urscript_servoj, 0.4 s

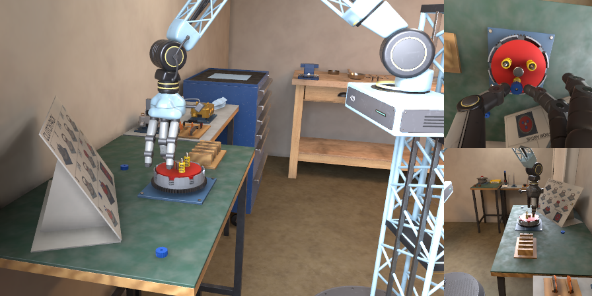R joints 20 47 28 102 146 -39 130, 733 5 967, 0 -1 -100, 22 98 -1, 26, tips 0 -28 176, 30 96 176, 0 21 178, -30 96 175. Torso joints 629. Base. Camera 664 1191 1353, -7 -95 -30, -100 6 3
servoj([0.3519, 0.8290, 0.4920, 1.7762, 2.5512, -0.6889, 2.2645])
rq_move(212)
set_thumb([0.000, -0.028, 0.176])
set_index([0.030, 0.096, 0.176])
set_middle([0.000, 0.021, 0.178])
set_ring([-0.030, 0.096, 0.175])
set_torso([0.629])
set_base([0.000, 0.000, 0.0000])

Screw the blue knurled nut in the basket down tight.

servoj([0.4702, 0.8875, 0.6657, 1.7805, 2.3522, -0.7630, 1.6142])
rq_move(208)
set_thumb([0.000, -0.027, 0.176])
set_index([0.030, 0.113, 0.166])
set_middle([0.000, 0.024, 0.178])
set_ring([-0.030, 0.112, 0.167])
set_base([0.000, 0.000, 0.0002])
